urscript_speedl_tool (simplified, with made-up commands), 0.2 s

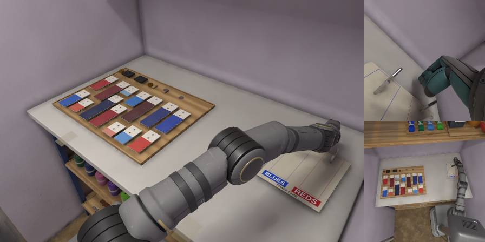R 451 601 651, 30 91 30, 64 -42 65, 0, tips 18 37 67, 15 40 105, 5 37 63. Base. Camera 651, -2 62 79, 100 4 0

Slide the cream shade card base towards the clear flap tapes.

speedl(in_tool([-0.004, -0.039, 0.084, 0.00, 0.00, 0.00]), a=5)
rq_move(255)
set_thumb([0.000, 0.000, 0.000])
set_index([0.000, 0.000, 0.000])
set_middle([0.000, 0.000, 0.000])
set_base([0.000, 0.000, 0.00])
